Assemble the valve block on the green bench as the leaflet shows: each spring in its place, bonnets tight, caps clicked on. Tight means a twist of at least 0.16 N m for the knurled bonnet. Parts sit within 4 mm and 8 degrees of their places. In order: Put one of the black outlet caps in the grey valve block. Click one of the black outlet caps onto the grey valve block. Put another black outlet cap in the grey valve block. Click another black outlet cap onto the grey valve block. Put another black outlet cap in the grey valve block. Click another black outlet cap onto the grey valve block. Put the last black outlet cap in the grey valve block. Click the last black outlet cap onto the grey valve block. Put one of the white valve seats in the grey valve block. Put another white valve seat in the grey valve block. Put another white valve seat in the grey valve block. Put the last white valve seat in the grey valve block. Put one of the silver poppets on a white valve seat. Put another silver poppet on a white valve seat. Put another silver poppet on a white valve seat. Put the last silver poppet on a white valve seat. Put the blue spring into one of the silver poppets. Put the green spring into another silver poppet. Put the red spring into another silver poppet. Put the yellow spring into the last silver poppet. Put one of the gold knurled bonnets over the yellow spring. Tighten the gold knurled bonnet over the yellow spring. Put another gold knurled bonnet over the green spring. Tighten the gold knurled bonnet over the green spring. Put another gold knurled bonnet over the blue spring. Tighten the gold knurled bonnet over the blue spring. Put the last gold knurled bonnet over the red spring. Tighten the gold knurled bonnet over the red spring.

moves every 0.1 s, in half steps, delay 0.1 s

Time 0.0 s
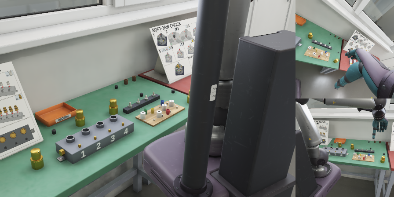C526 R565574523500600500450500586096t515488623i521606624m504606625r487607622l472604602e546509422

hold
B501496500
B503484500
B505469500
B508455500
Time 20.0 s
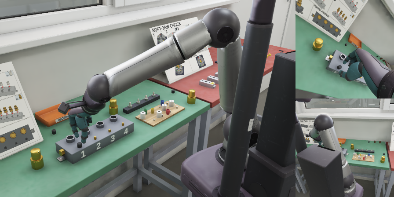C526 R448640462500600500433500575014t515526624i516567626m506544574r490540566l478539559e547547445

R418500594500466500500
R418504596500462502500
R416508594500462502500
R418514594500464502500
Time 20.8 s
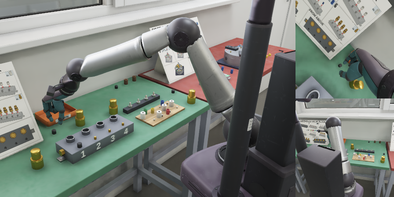C526 R420644492501600500411501545014t515526624i515567626m506544574r490540566l478539559e526558467

R490518510
R498508502
hold
hold
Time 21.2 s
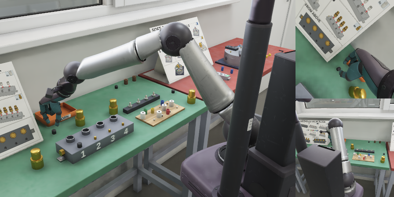C526 R417648496500600500409501542014t515526624i515567626m506544574r490540566l478539559e523562470

hold
hold
R504510500
R504520502
R504532502
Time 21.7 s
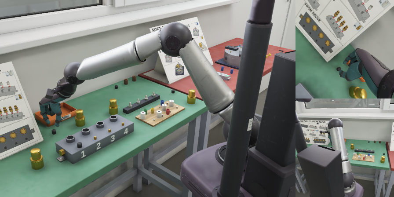C526 R417649496500600500409500542014t515526624i515567626m506544574r490540566l478539559e523562470

R504536502
R504534500
R504528500
R502518500
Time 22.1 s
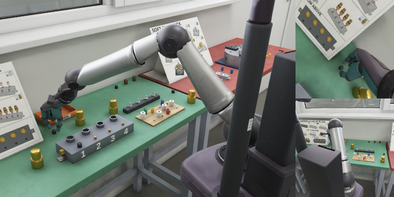C526 R417655496500600500409500542014t515526624i515567626m506544574r490540566l478539559e521564471

hold
hold
hold
Rt500505500i501494500
hold
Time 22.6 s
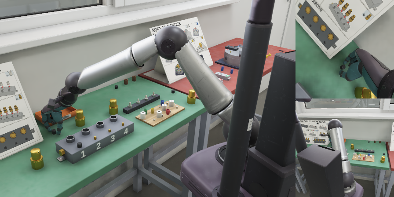C526 R417657496500600500409500542014t515526624i515567626m506544574r490540566l478539559e520564471

Rt500505500i501494500
Rt500505500i500494500
Rt500505500i500494500
Rt500502499i500497499
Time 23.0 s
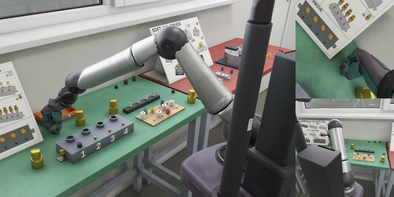C526 R417657496500600500409500542005t515532625i516560626m506544574r490540566l478539559e520564471

Rt500506498i501494497m500500498r500500499l501500499
Ri501493497m500500497r500500497l501500497
Rt501508498i501493498m500500497
R502492498m500500497r500500497l500500497
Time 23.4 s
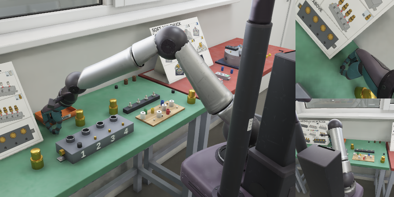C526 R417657496500600500409500542004t515532624i516559625m506544572r490540564l479539558e520564471

R504482498m500500497r500500497
R506462498m500500497l500501498
R512444494m500500497r500501498l501501498
R536432482
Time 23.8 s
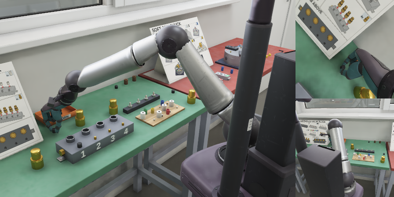C526 R417655496500600500409500542004t515533624i516559626m506544569r490540561l479540555e521563470

R564430464m500500498r500501498l500501498
R590440450
R604454442
R612470438
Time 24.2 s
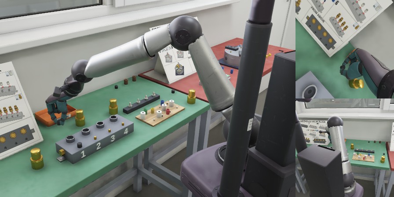C526 R426644491500600500409500542004t515533624i516559626m507544566r490541559l478541553e531555467

R616480436
R616488436
R614496438
R596506446
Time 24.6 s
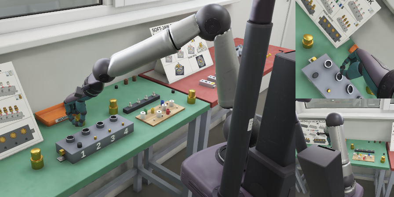C526 R445640481500600500409500542004t515533624i516559626m507544566r490541558l478541552e548546459

R574514458
R544516476
R522514488
R508508498
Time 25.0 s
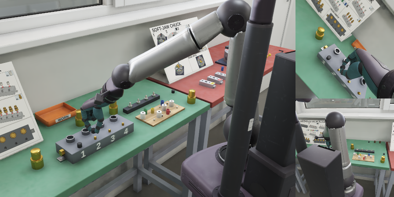C526 R459641473500600500409500542004t515533624i516559626m507544566r490541558l478541552e560543456

R502504500
hold
hold
hold
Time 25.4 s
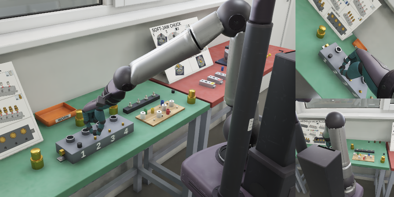C526 R459643473500600500409500542004t515533624i516559626m507544566r490541558l478541552e559543456

R502504500502500502500
R500510502502500504500
R502512502
R502512502
R502510500
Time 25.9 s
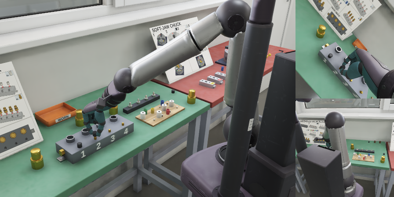C526 R459644473499600500409499542004t515533624i516559626m507544566r490541558l478541552e559543455

R502512500
R502512500
R502510500
hold
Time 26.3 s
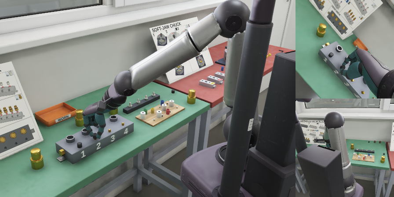C526 R459646473499600500409499542004t515533624i516559626m507544566r490541558l478541552e557543455

hold
R502500500
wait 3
Rt500505499i501495499r500501500
Rt500502500i500498500r500501500
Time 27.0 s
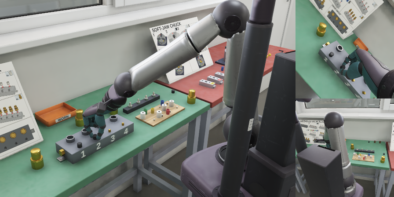C526 R459647473499600500409499542004t515533624i516559626m507544566r490541558l478541552e557543455

Rt500499500i500501500r500499500
Rt500497500i499503500r500499500
Rt500495499i499505499
Rt500493499i499508499m500500502r500500502l500498502
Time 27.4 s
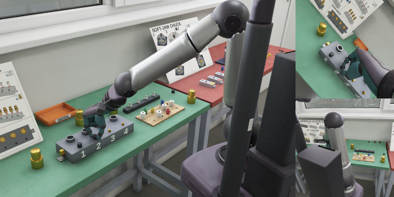C526 R459647473499600500409499542007t515530625i515561626m507544566r490541558l478541552e557543455

Rt500497500i500506500m500501504r500498503l501498503
Ri500503500r500499506l501498503
R502496500m500501503l500500504
R502488500
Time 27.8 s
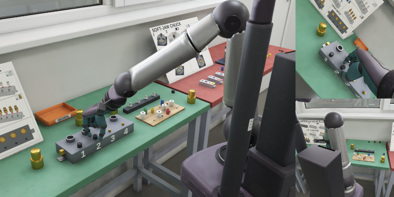C526 R459647473499600500409499542015t515526624i515568625m507545570r490540563l479539556e557543455

R504478498m500500502r500500502l500500503
R510472496
R518470494m499500502r500500501
R526478492500500498500
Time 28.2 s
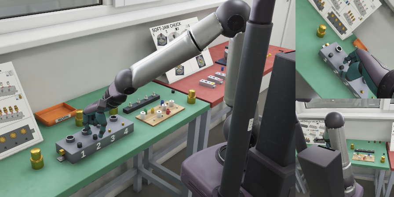C526 R460644473499600500409498542015t515526624i515568625m507545572r490540566l479539559e559543455

R530488492m500499501
R524500492m500499501
R516510496498500498500
R508514498m500499501
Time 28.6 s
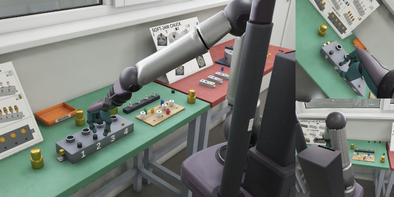C526 R464642471499600500409499542015t515526624i515568625m506544573r490540566l479539559e564542455

R506516498
R506514498
R506516498
R506516500
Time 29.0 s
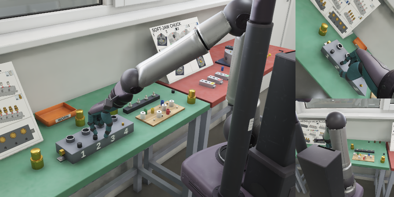C526 R464644471499600500409499542014t515526624i515568625m506543574r490540566l479539559e563542455

hold
Ri500500501
hold
hold
hold
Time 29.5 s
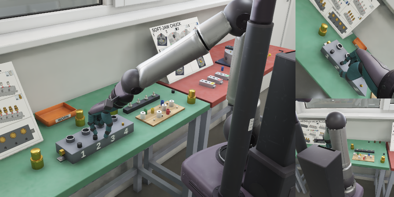C526 R464644471498600500409498542014t515526624i515567625m506543574r490540566l479539559e563542455

R506498500
R506480504
R504470528
R502462560500504500500
R504470596500510500500
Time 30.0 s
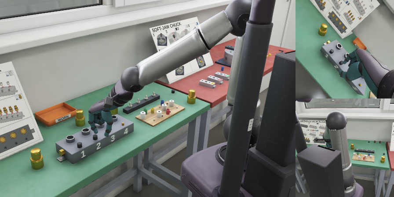C526 R465642472500600500409500542014t515526624i515568626m506543574r490540566l479539559e565542455

R504478620500516500500
R504486632500520500500
R504488636500524500500
R506492636500528500500
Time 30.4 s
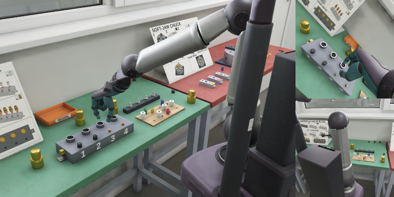C526 R465638491500600500413500549014t515526624i515568626m506543574r490540566l479539559e564542458

R506494638502530500500
R506496638502532500500
R504496638502534500500
R506498638500536500500
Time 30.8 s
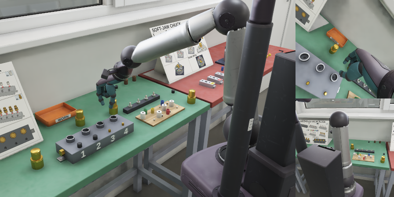C526 R465636514500600500422500563014t515526624i515568626m506543574r490540566l479539559e558543462

R506500636500536500500
R506502636502536500500
R504502636502536500500e434532538
R504504636502536502500e434538544
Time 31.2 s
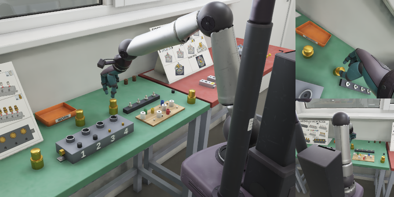C526 R466637538501600499437501578014t515526624i515568626m506543574r490540566l479539559e548547469

R504506636502536502500
R506508636502534500500
R506508636502532500500
R506512634500530500500
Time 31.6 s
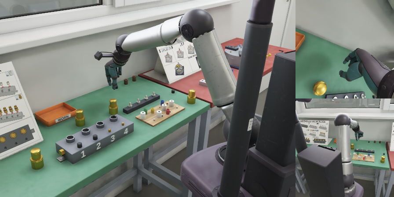C526 R466638561500600500455500589014t515526624i515568626m506543574r490540566l479539559e537554478

R506516634500528502500
R506522632500524502500
R506528626502520500500
R504536604502514500500
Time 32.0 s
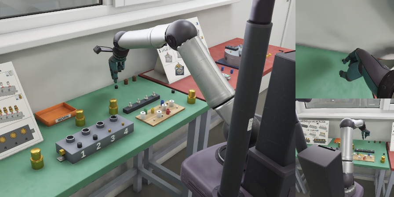C526 R466640585500600499471501596014t515526624i515568626m506543574r490540566l479539559e529566491

R504542576
R502534542
R502520518
R502508504
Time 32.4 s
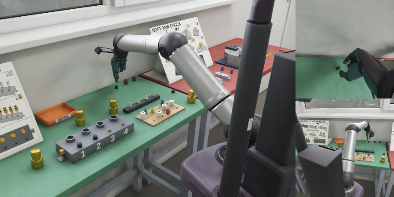C526 R467647600501600500477501597014t515526624i515568626m506543574r490540566l479539559e525577502

hold
hold
hold
hold
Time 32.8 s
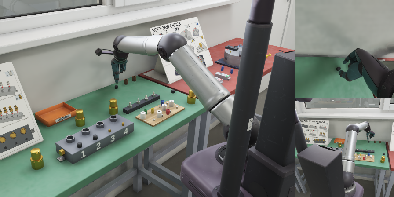C526 R467649600500600500477500597014t515526624i515568626m506543574r490540566l479539559e525578502

R502508498
R502520498
R502532498
R502538500
R502536500
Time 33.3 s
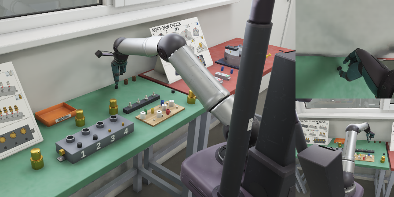C526 R467651600500600500477500597014t515526624i515568626m506543574r490540566l479539559e524578503

R504528500
R504516498
hold
hold
